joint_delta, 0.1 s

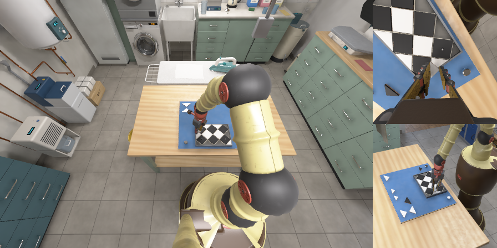R joints -13 11 41 101 0 27 138, 498 107 962, 1 0 -100, -82 57 -1, 26. Torso joints 333. Base. Camera 45 193 1809, 51 0 -86, 0 -100 0

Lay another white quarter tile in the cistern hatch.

R482450524568500464578495 B500500500
